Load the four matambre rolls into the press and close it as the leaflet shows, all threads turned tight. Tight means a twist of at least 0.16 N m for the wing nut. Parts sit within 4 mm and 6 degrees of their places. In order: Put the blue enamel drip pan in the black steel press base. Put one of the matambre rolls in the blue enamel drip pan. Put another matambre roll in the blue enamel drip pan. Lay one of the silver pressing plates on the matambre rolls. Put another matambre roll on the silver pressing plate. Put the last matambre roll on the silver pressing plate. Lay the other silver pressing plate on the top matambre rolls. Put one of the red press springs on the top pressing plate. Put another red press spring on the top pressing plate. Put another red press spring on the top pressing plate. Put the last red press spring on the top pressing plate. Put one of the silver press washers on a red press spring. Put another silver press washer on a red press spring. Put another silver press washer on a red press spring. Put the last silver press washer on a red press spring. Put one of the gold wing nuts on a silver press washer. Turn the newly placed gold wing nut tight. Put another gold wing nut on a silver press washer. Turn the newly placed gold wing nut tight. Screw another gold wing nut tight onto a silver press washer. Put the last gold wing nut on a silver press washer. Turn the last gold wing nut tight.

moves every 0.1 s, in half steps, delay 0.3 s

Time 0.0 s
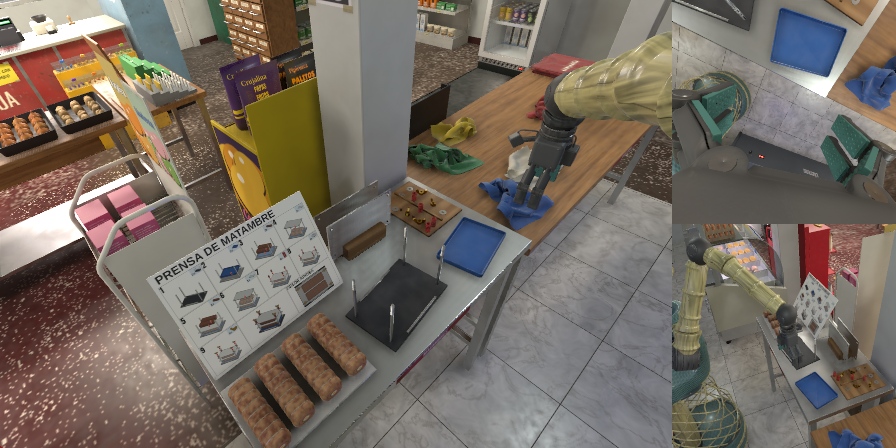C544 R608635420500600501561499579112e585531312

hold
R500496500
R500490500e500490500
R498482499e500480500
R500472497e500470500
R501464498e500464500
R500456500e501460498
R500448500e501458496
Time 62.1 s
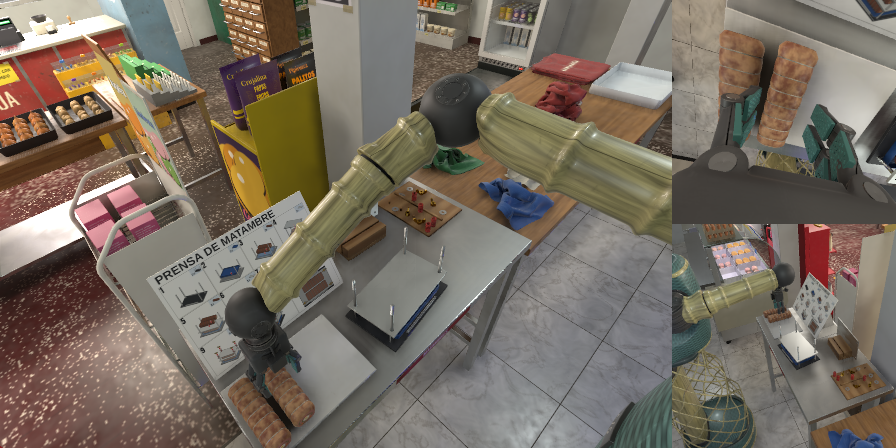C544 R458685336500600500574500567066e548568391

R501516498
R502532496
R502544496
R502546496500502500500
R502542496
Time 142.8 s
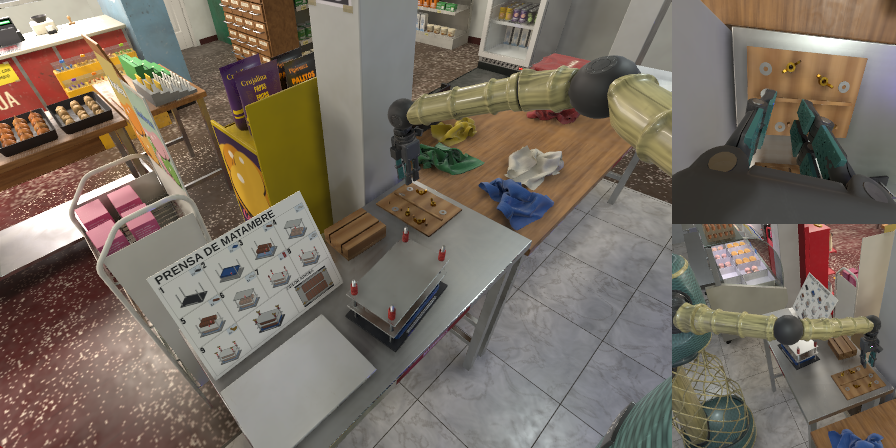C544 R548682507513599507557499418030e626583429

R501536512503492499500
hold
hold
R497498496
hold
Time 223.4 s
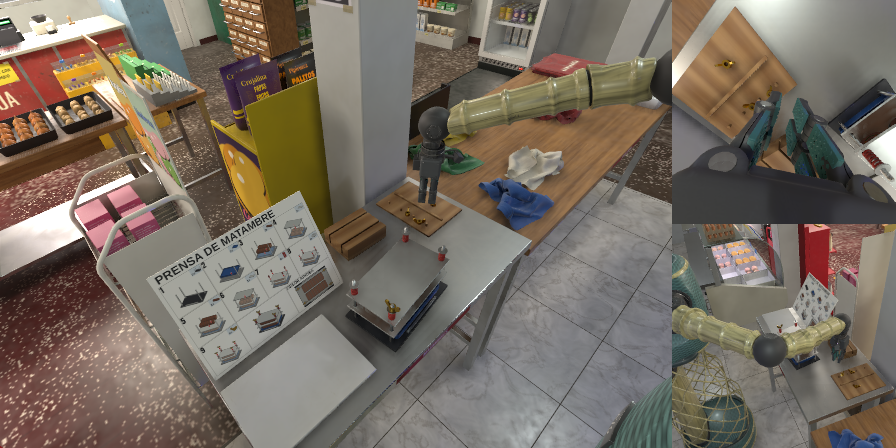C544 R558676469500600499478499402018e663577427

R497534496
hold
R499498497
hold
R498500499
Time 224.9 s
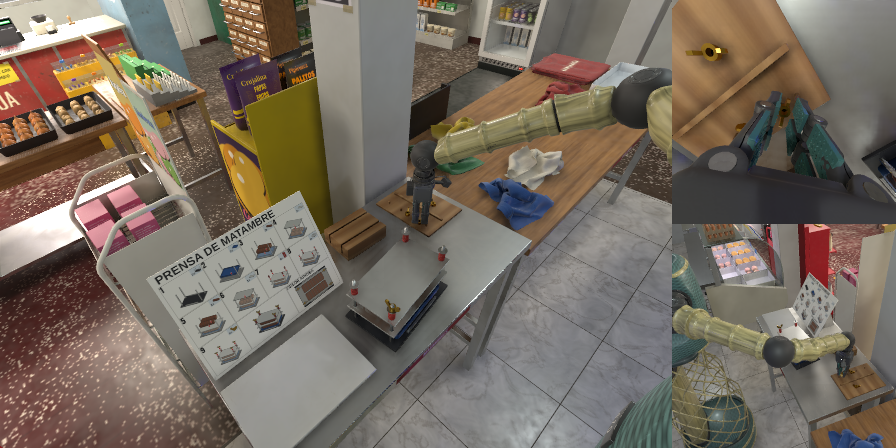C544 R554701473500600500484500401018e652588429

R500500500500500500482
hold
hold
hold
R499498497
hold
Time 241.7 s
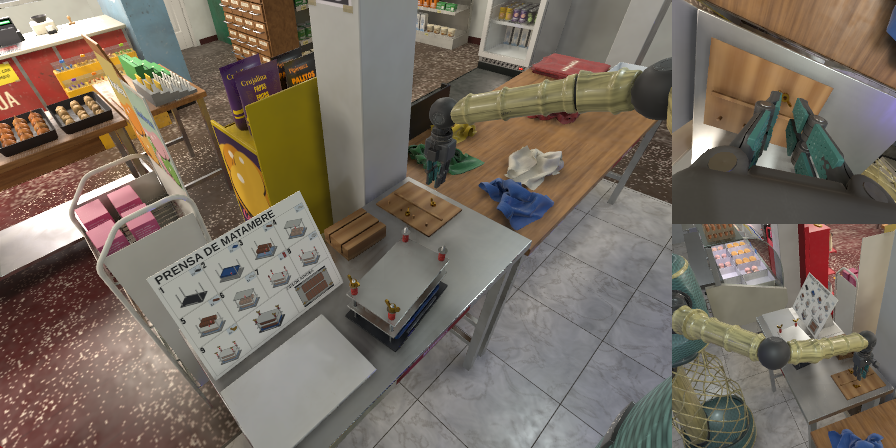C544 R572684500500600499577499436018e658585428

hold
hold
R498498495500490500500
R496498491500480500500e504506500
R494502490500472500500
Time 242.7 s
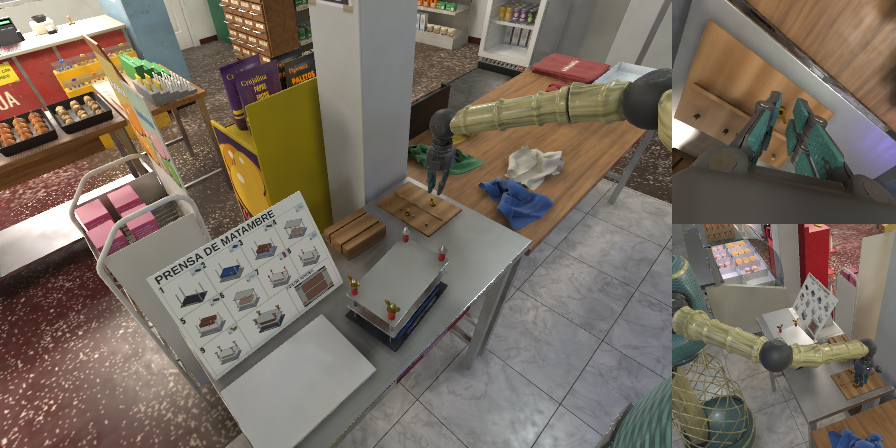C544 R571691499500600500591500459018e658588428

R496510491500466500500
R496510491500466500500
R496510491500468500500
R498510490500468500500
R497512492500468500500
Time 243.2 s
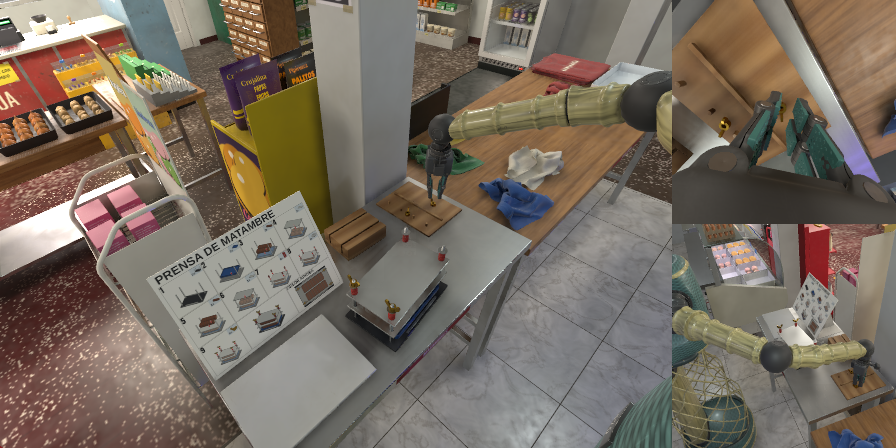C544 R570694497500600500600500490018e657590428

R496514494500472500500
R497522496500484500500
R499526497502494501500
R501518498
hold
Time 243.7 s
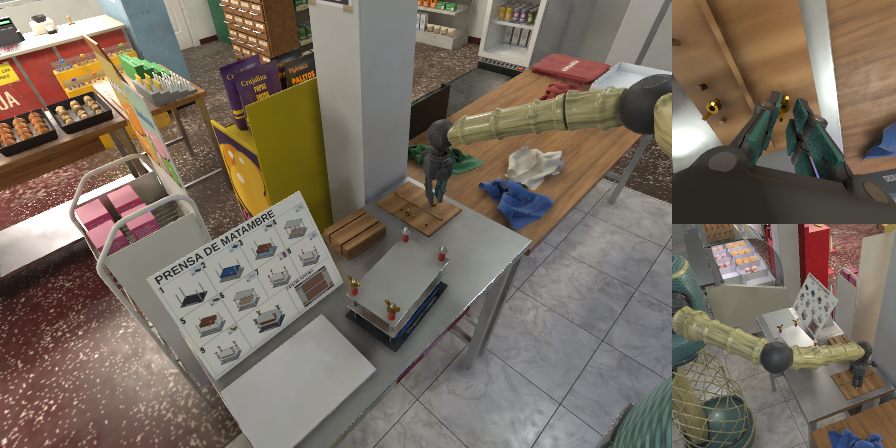C544 R569698495500600500598500518018e656592428

hold
hold
R498498499500500500482
hold
hold
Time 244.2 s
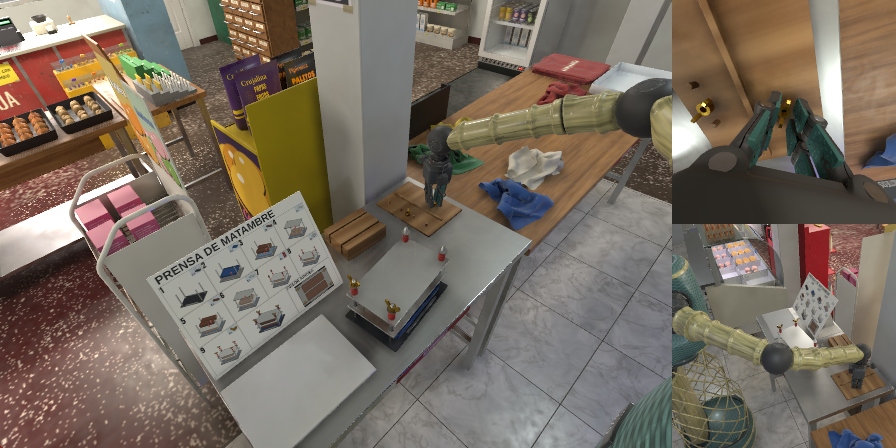C544 R569701495500600500598500520018e656593428

hold
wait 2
R501476498
R498454495
R496442478
R491440455
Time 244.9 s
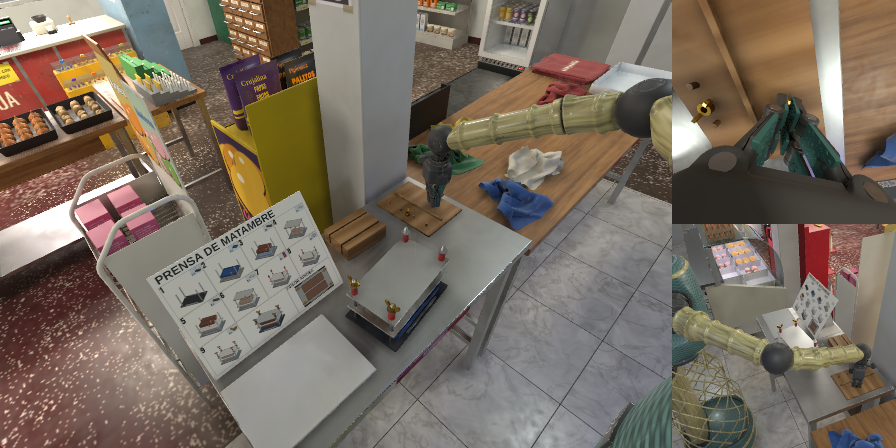C544 R569701495500600500598500520003e657592428

R490440432
R489442416498500499500e544474493
R486448408e540482491
R485450405
R485452405
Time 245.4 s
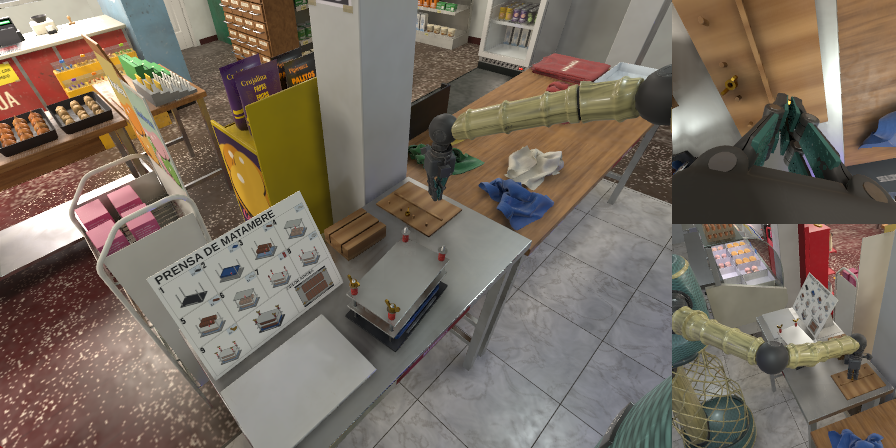C544 R568685484500600501598500520003e667583427

R485454402
R486456403
R486456403
R486458403
R485458401
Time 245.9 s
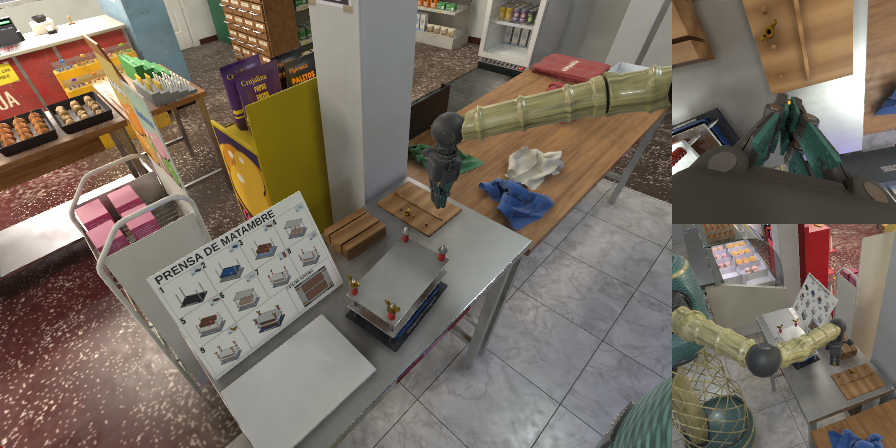C544 R564672458500600501598500520003e675577425

R485460401e508490497
R485460402e503492499
R485464401
R485470401
R487484415
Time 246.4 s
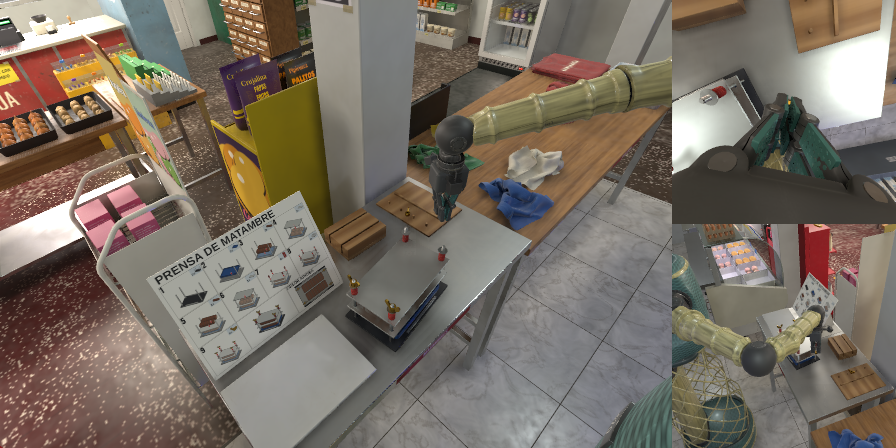C544 R561660432500600501598500520003e678573424

R490500436
R493516465
R497524487
R499518497
hold
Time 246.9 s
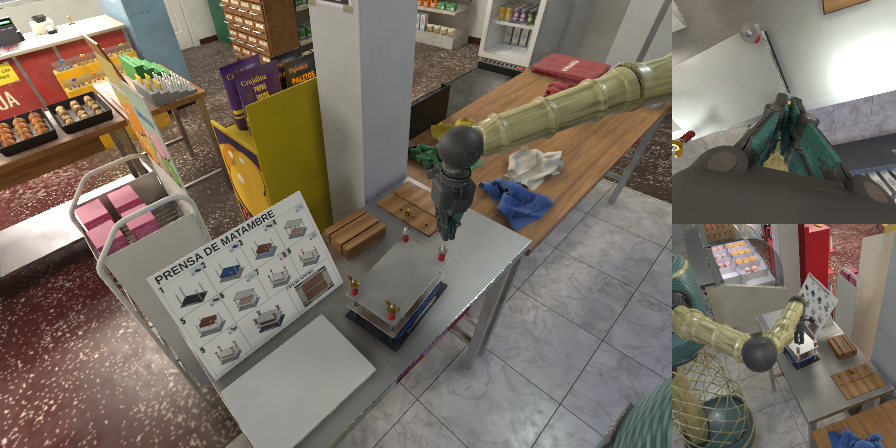C544 R558656410500600501598500520003e674571424

hold
hold
R500500500
R502504501
R503506499
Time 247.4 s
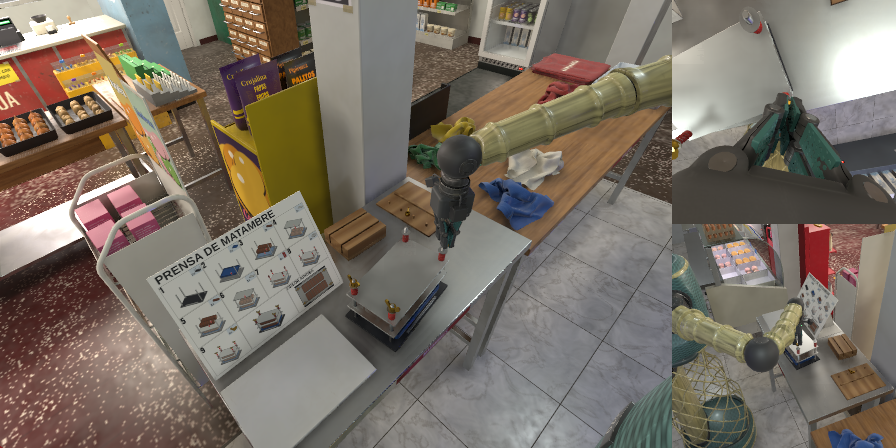C544 R558659409500600500598500520003e674572425

R501506498
R499508497
R498508499
R498510499
R498512499
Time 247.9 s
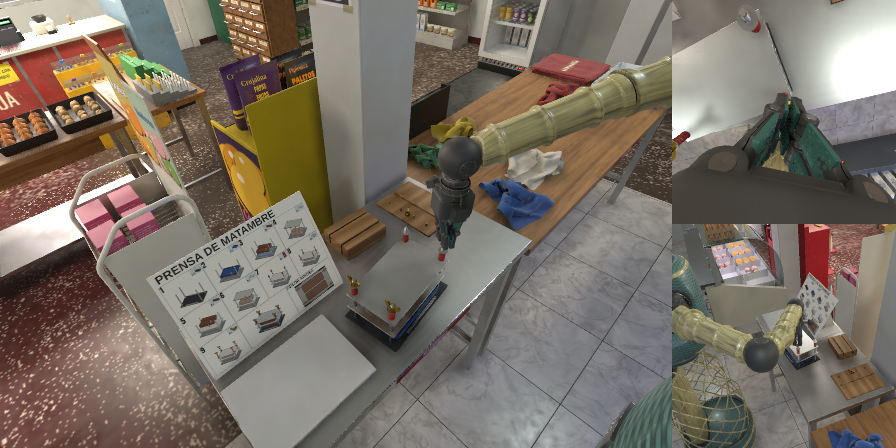C544 R558661410500600500598500520003e674573425

R500500500
hold
hold
R499498497
hold
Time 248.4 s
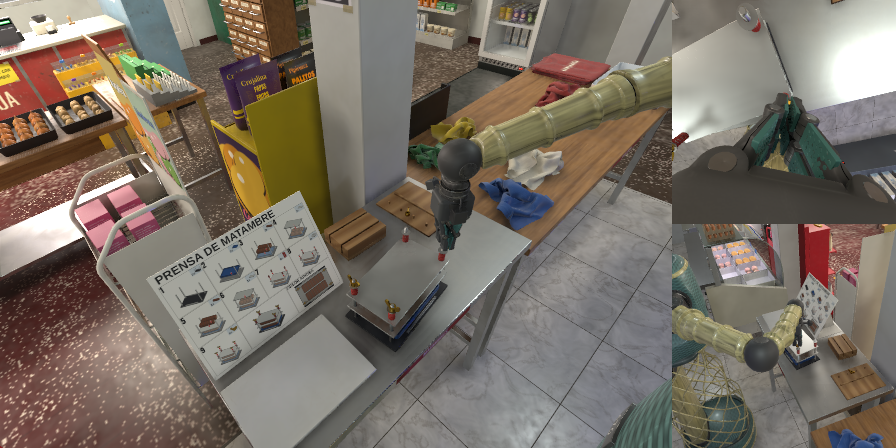C544 R558661410500600500598500520003e674573425

hold
R498500499
R500502500
hold
hold
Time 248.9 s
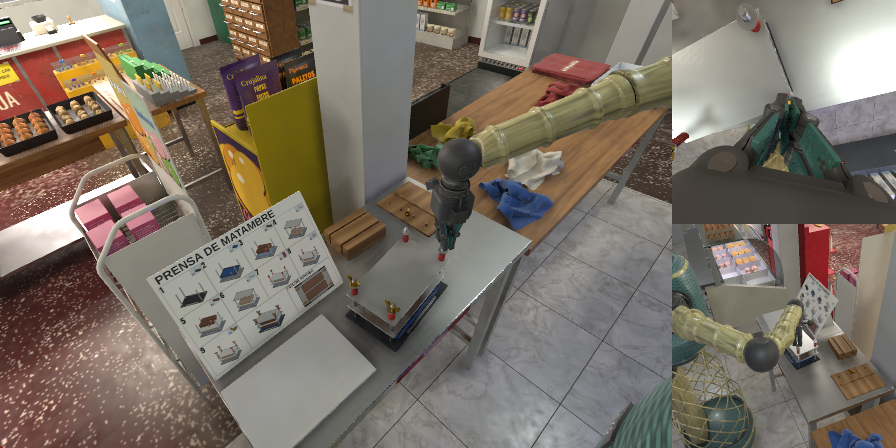C544 R558661410500600500598500520003e674573425

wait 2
R499502497
R499506497
R499508497498500499500
R499508497
R499508497
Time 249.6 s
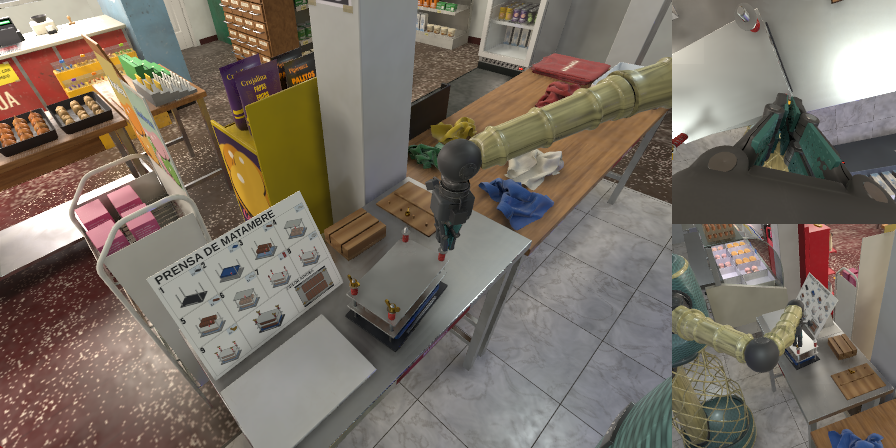C544 R558662410500600500598500520003e674573425

R499506497
R499504497
hold
hold
R498500499
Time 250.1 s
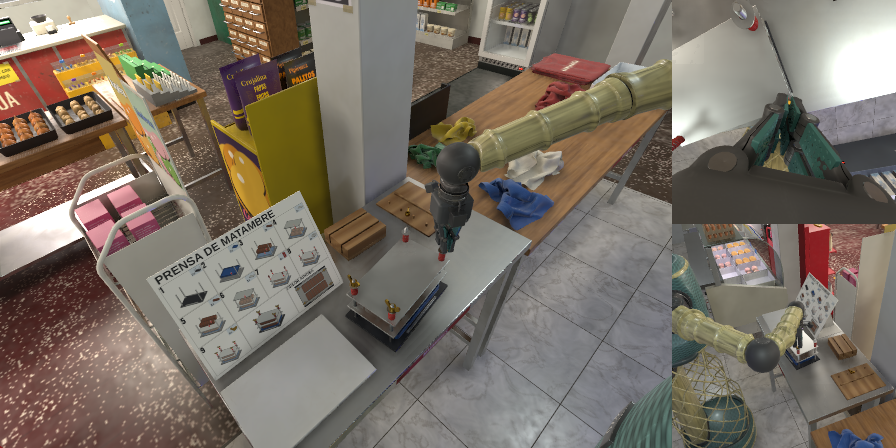C544 R558664410500600500598500520003e673573425

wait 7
R498500499500500500510
R498500499500500500503
hold
hold
R498500508
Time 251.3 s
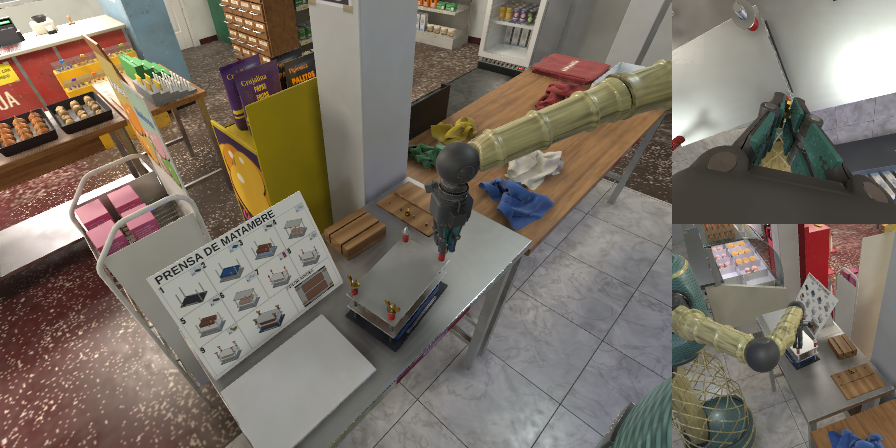C544 R558664410500600500598500520015e673573425

R491496540
R492496565
R520506553
R548514516
R549510465
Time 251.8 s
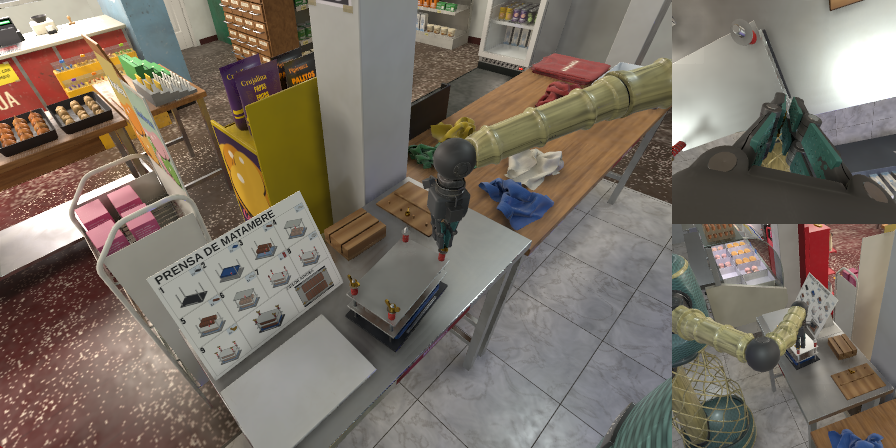C544 R557663418500600499598500520008e673573425

R532502424502500501492
R510500402e503504499
R485498402e473502509
R442498437e427498521
R415500482e402496524
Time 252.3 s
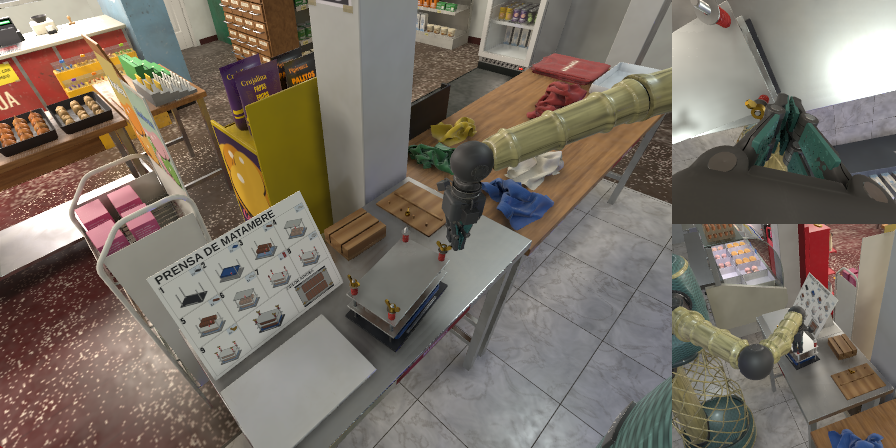C544 R566666407499600500598501519000e681574423

R429502533e432496515
R459502571e475498505
R489498593e503502499
R512498591
R552500560
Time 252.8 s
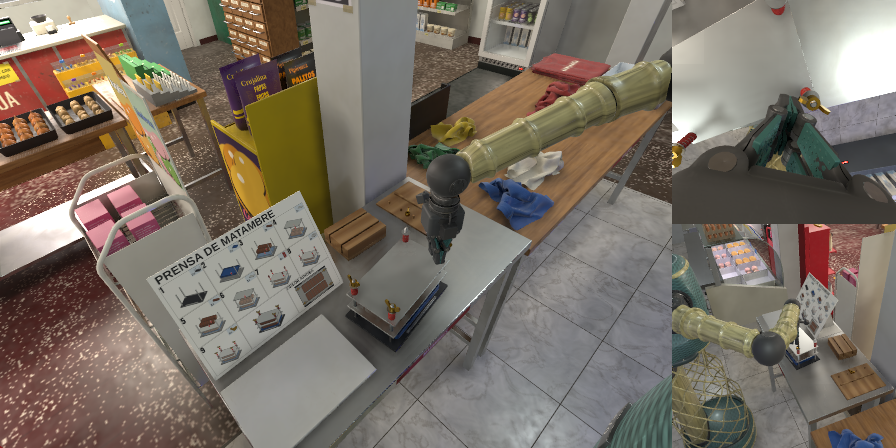C544 R550666407501600500598500519000e665573427

R581500517
R572498465
R541498424
R511500403e503504499
R485500405e476506508
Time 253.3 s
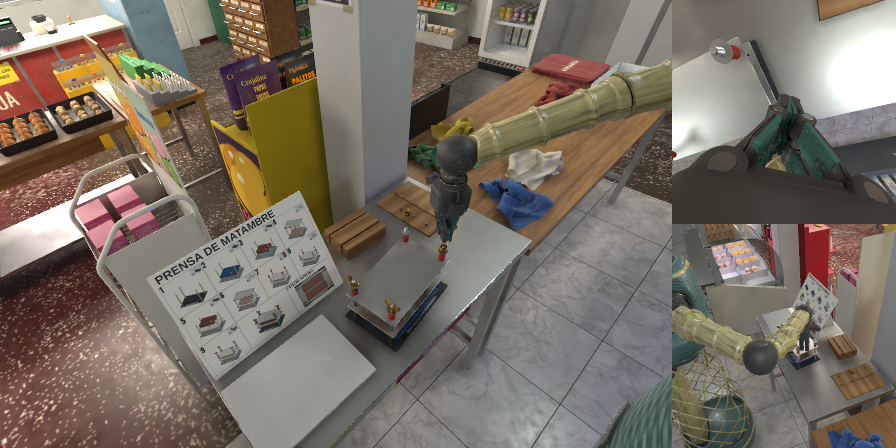C544 R564666417499600500598501519000e679574423

R444500438
R416500480
R429500533
R460502574
R488500595e504506500
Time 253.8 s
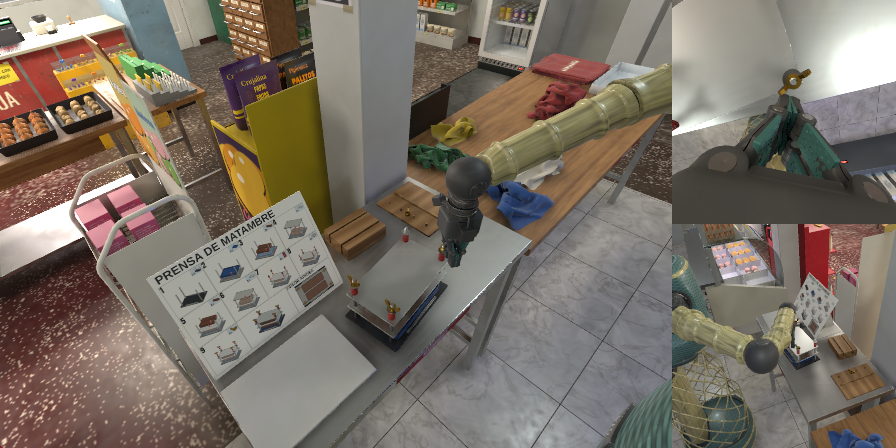C544 R555666399500600500598500520000e668574426

R512500591
R552500560
R582500515
R572498465
R543498425
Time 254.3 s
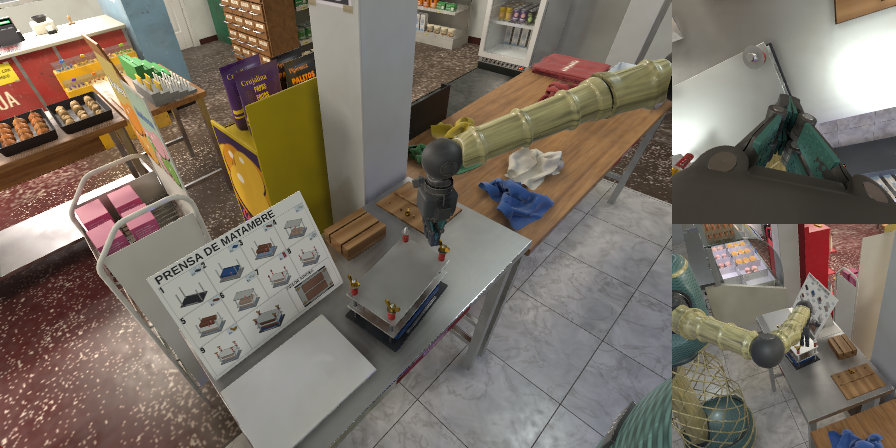C544 R555666420500600499598500519000e671574426

R511500403e503504499
R485500405e476506508
R444500438e434498520
R415498482e407494524
R429500533
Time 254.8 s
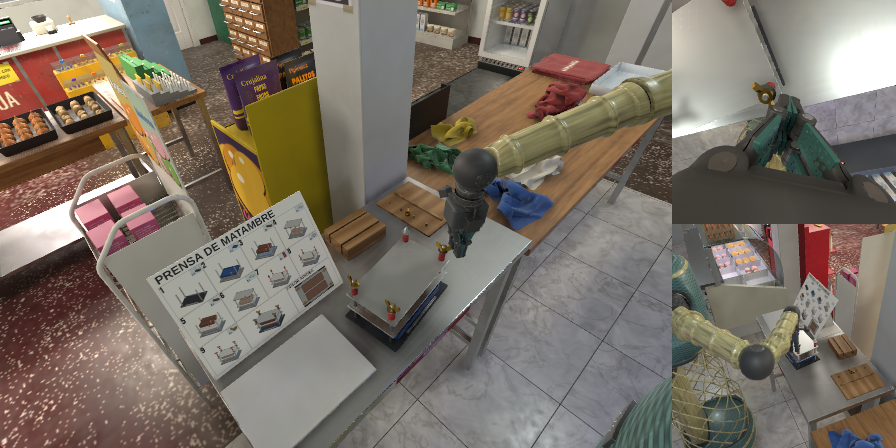C544 R564666402500600500598500519000e678575424

R460502574
R488500595
R512500591
R552500560
R581500517e592512477
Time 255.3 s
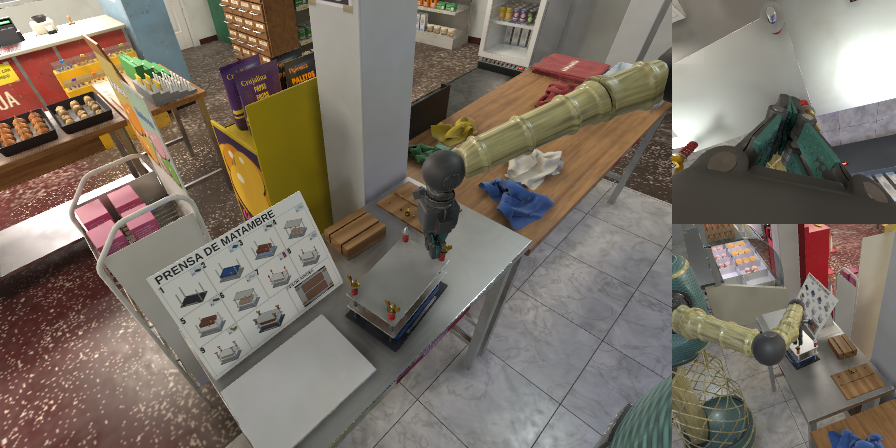C544 R550666413500600499598500519000e665574427

R572498465
R543498425
R511498403
R486500403
R443500435e429496520
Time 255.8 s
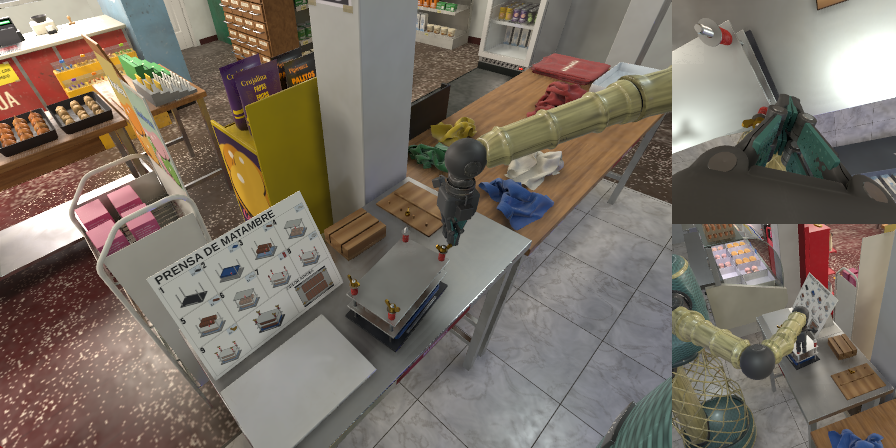C544 R565666413499600500598501519000e680575423

R426500474e415496522
R479500498e479502505
R544500507498500499540
R549498505499500502540
R518498500499500502540
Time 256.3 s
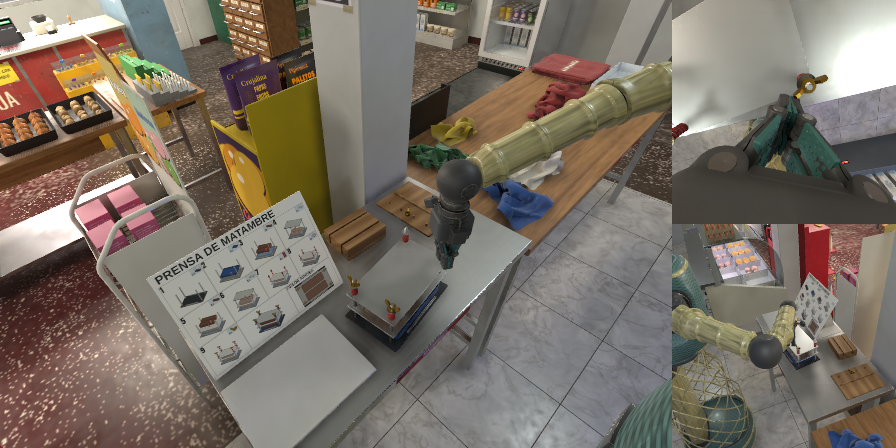C544 R556667399501600500598499520000e670574426

hold
hold
R496498496
R500496504
R493500546
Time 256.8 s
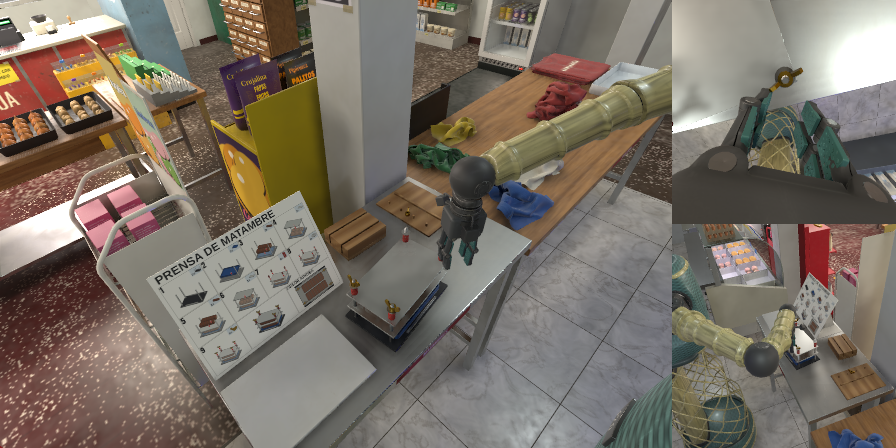C544 R562667400500600499598500520041e675575424

R481506573
R481506560
R488504519501502498460
R495498497503502499460
hold
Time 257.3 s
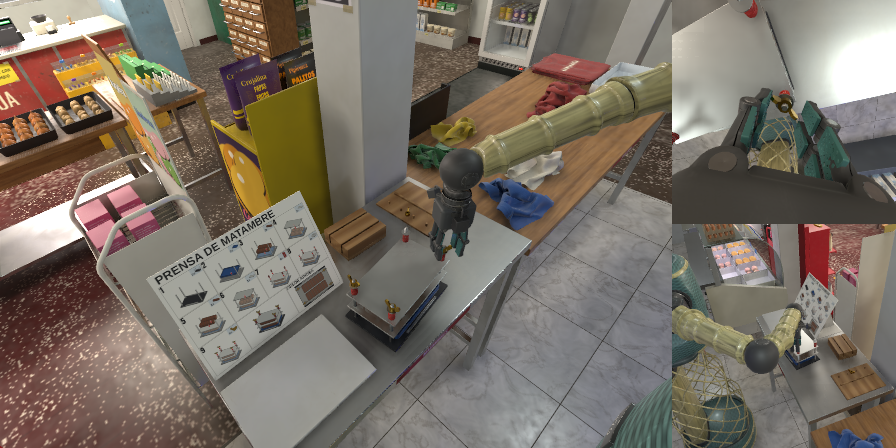C544 R558667410500600499598500520041e674574425

hold
hold
hold
R498500499500504500500
R498500499500524500500
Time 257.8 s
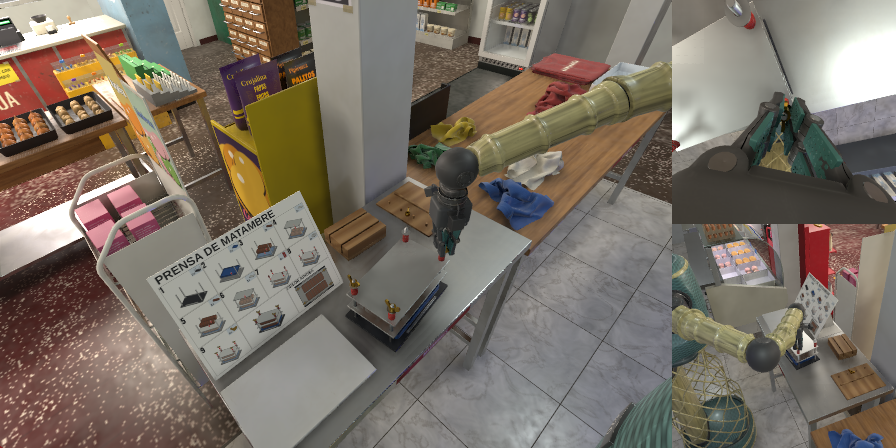C544 R558667410500600500598500519011e672574425

R498500499500540500500e504506500
R498500499500530500500
hold
hold
R498498499500502500517
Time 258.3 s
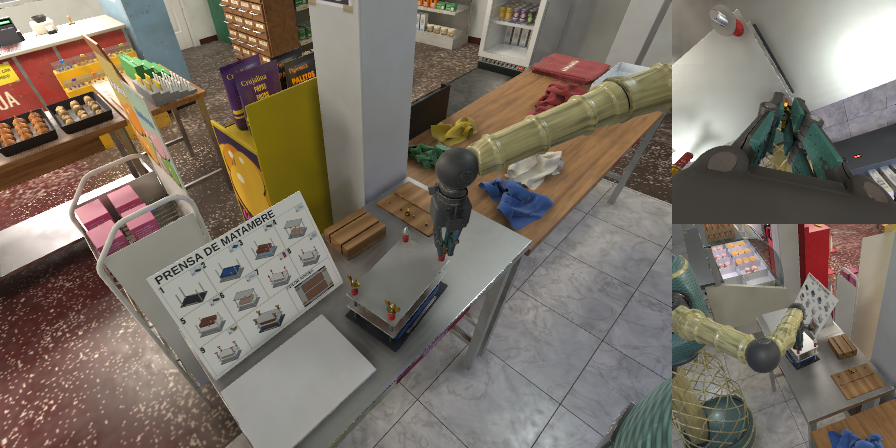C544 R558667410500600500600500500011e673575425

hold
hold
hold
R499496497
R499478497
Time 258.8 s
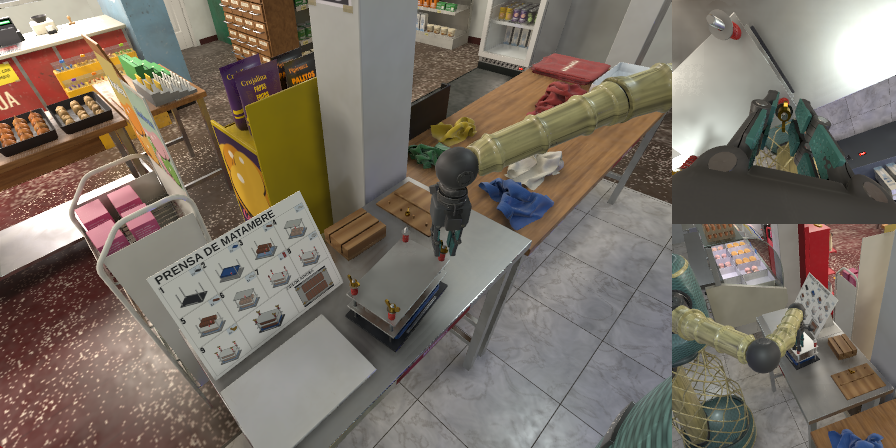C544 R558667410500600500600500499028e672575425

R498462504500504500490
R496464521500518500500
R495478540500532500500
R492494555500542500500
R492506565501548498500e495506502
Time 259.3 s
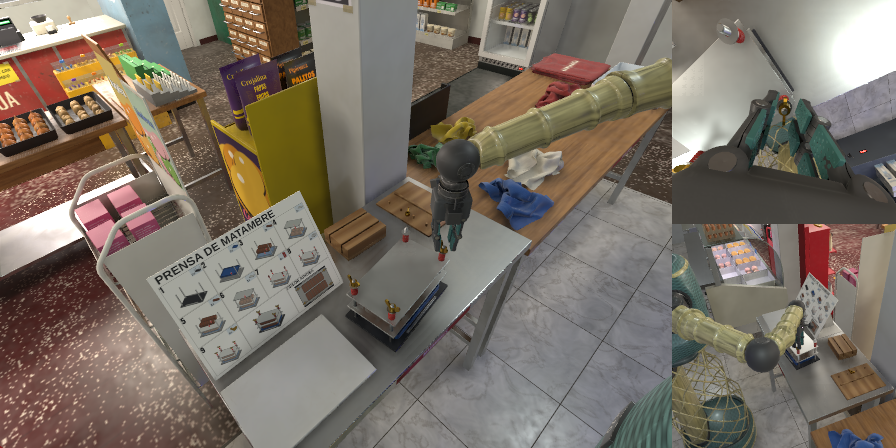C544 R558661412500600500600500493018e674572425

R492512565501552498500e492508503
R492514559501552498500e489510504
R492514555503552499500
R493516553502550501500
R493516553502550501500
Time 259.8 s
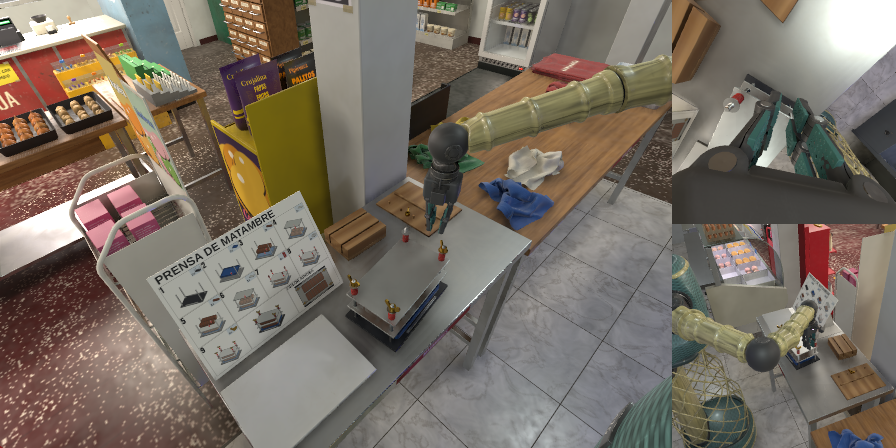C544 R556662428501600499586499450018e672573425

R493516553503552499500
R493516550503552499500
R493516550500550500500
R493516548500550500500
R493518548502552501500e482514504
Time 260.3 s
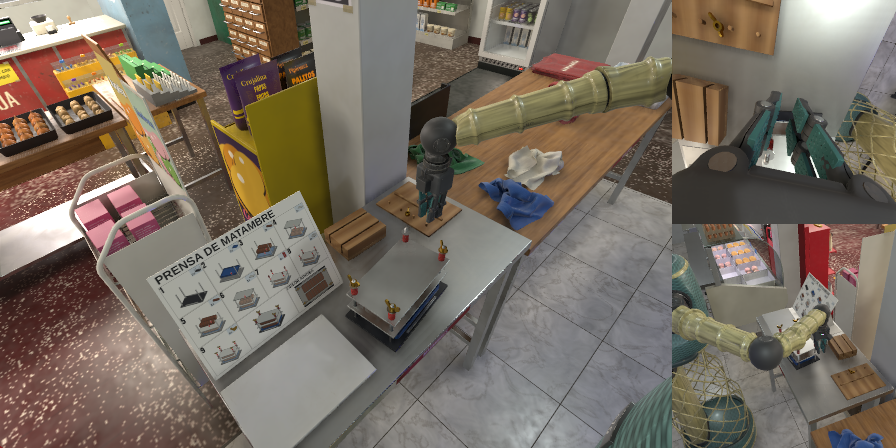C544 R554666443500600500552500415018e668575426

R493518548503550499500e482514504
R493516550503550499500e485510503
R493516550502550501500
R493520548500552500500
R494520551501552498500
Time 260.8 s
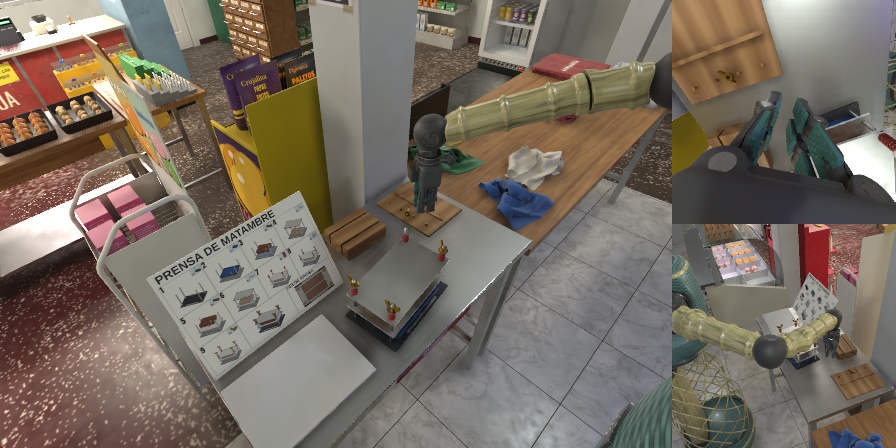C544 R552671457500600499506499400018e663577427

R493522553503550499500
R492526555503550499500
R493528555502552501500
R492534555502550501500
R494540551503544499500
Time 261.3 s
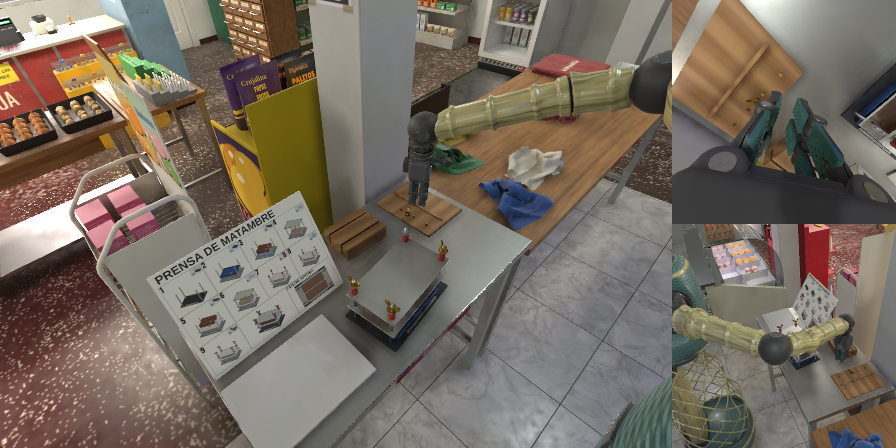C544 R550678472501600499457500410018e655580429

R494542533503532499500
R496538512502518501500
R500520500
R500502500
hold
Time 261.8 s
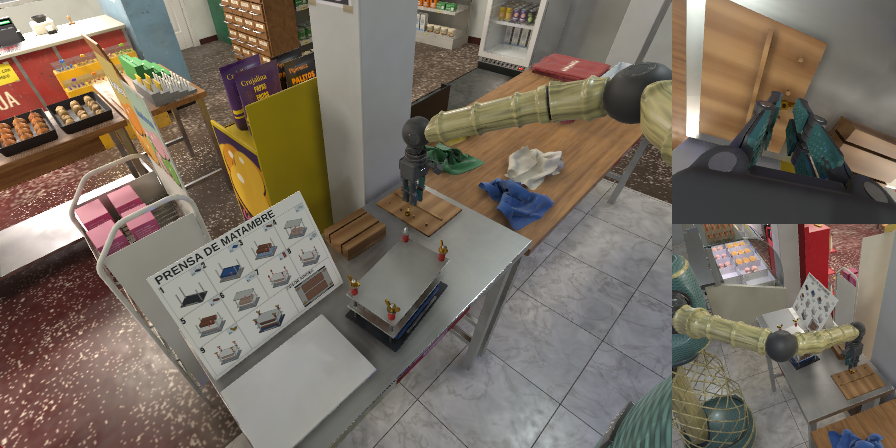C544 R549689483500600499428500430018e647586430

R499500497
hold
hold
R498498499500492500500
R498500499500480500500
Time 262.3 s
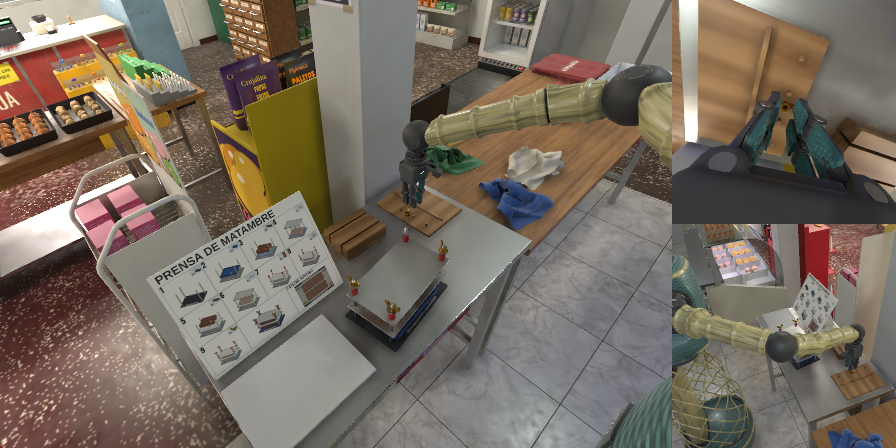C544 R549689483500600500428500430018e647586430

R496504500500466500500e498510499
R496506500500454500500
R496508500500448500500
R496508498500446500500
R496504500500446500500
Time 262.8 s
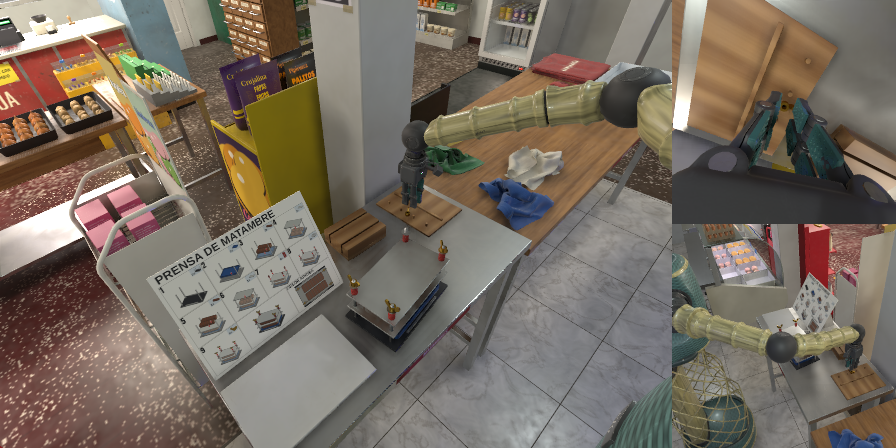C544 R548690483500600500447500415018e647587429

R496504500500448500500
R496506498500448500500
R498506499500446500495
R497506501499446502500
R496506500499446502500e500514500
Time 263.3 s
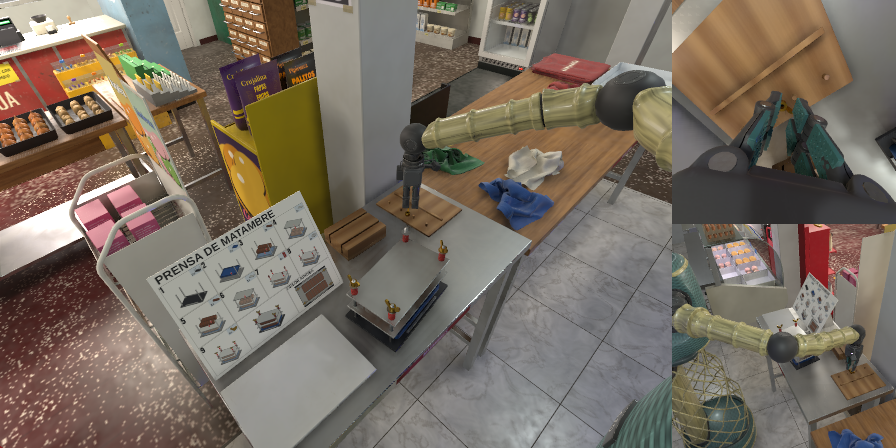C544 R547692483501600500496500400018e645589429

R496506498500448500500
R498504499500446500500
R497502501500446500500
R498508499500446500500
R496508498500446500500
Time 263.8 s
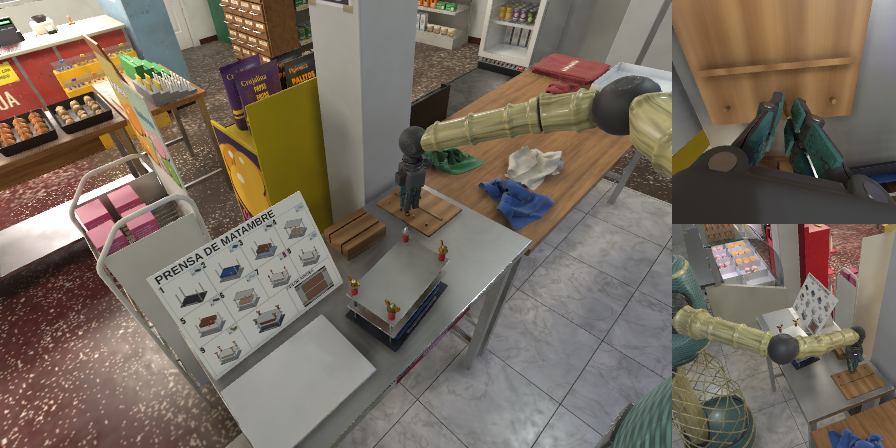C544 R547694484500600500546499411013e644591429

R496508500500448500500
R497508501500450500500
R498508499499454502500
R498514499499468502500
R499524497500486500500
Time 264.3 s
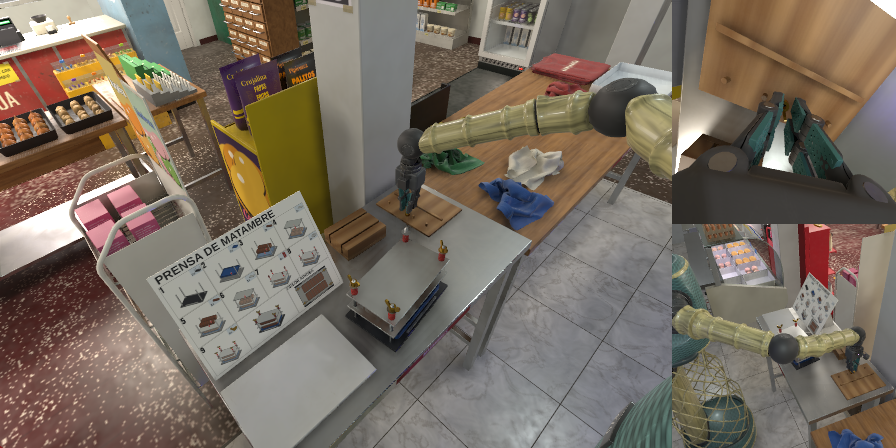C544 R546697484501600500584499445013e643592429

R499522497
hold
hold
R501498498502500501487
hold
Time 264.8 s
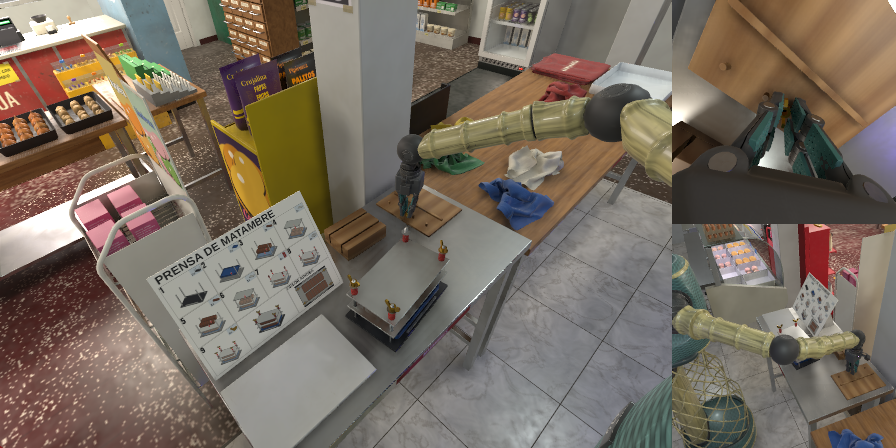C544 R546701484500600499591499458013e642595429

hold
hold
hold
hold
R498478499
R497454496
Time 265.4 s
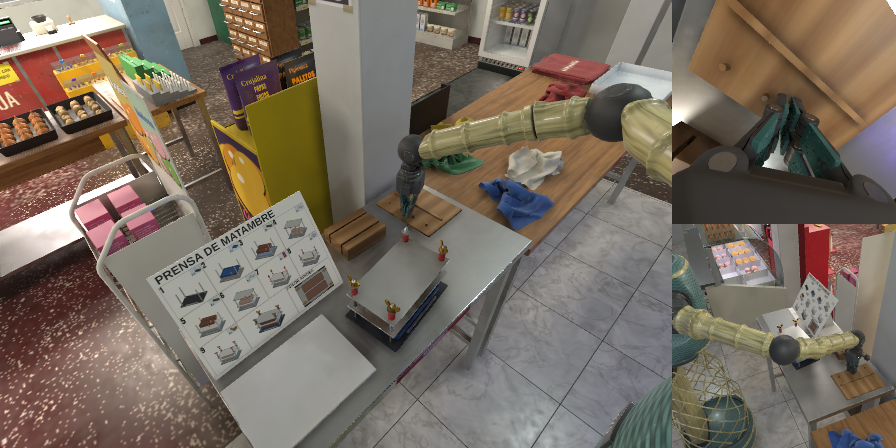C544 R546701484500600500591500458003e642595429

R495436479500504500500
R493430461498508499500
R490428441498512499500e530466499
R486430426498514499500e532468498
R484434420500514500500e526470497
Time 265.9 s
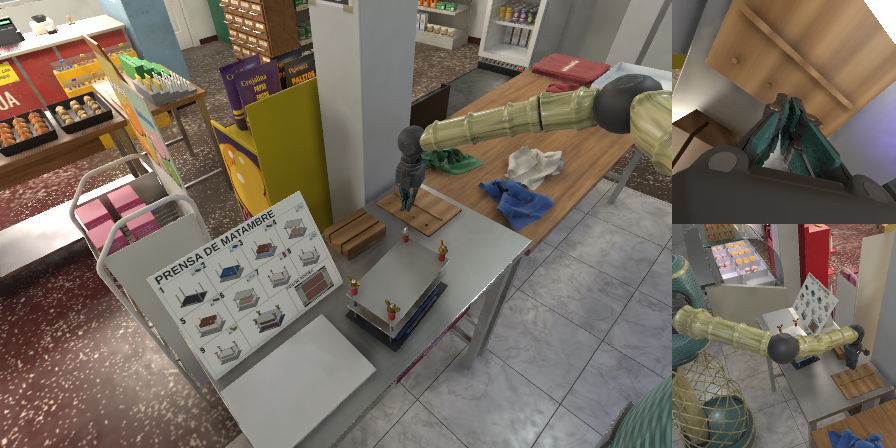C544 R545689480500600500589500455003e646588430

R485438419498516499500
R484438416498516499500
R485442414498516499500
R484442413498516499500
R484444413498516499500
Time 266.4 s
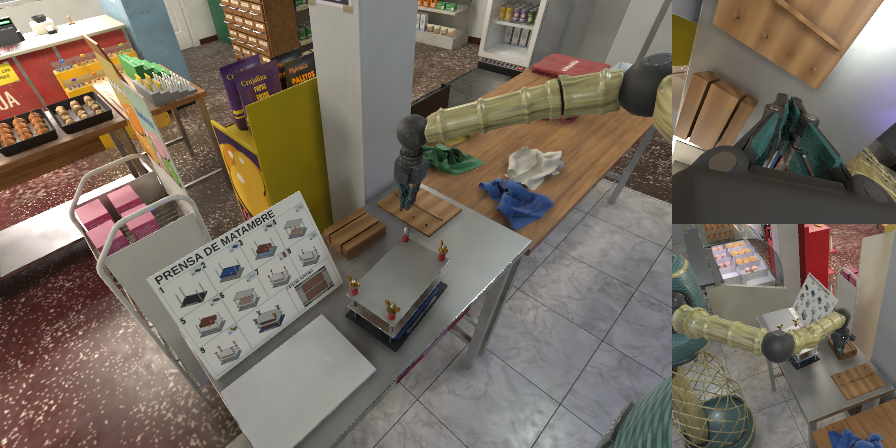C544 R542671459500600500582500443003e654579429

R482448412498514499500
R482454412498514499500
R485472427498510499500
R490496445498506499500e493502501
R495514470500504500500
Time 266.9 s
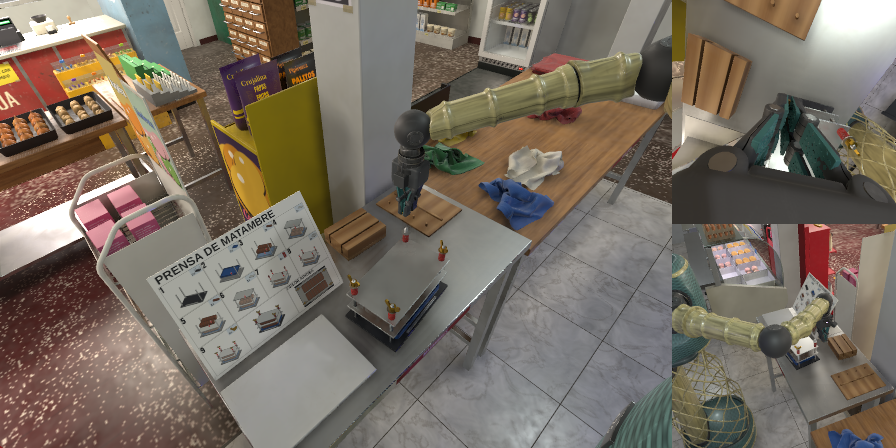C544 R537657435500600500573500432003e655571428

R497524492500502500500
R498516499
hold
hold
R501500498
